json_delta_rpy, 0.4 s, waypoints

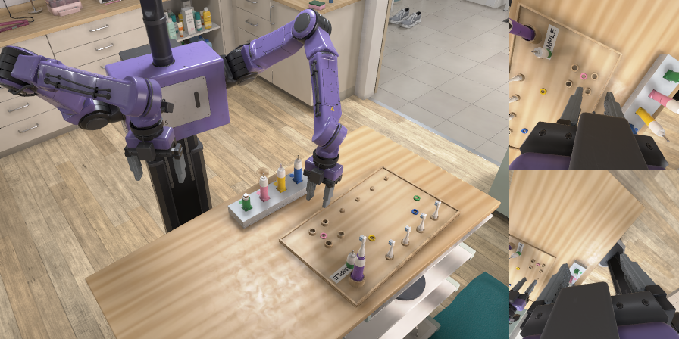R 475 -159 366, 0 0 -100, -57 -82 0, 94. L 547 246 146, 7 -15 -99, -90 -44 1, 42. Base. Camera 1244 -270 1004, -69 32 -65, 46 89 -5

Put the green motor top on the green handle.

{"right": {"rotation": {"roll": 0.0, "pitch": 0.1, "yaw": 0.0}}, "left": {"position": {"x": 156.6, "y": 13.4, "z": -49.9}, "rotation": {"roll": -7.4, "pitch": -4.1, "yaw": 28.7}}, "base": {"forward": 0.0, "left": -0.1, "turn_left": 0.0}}
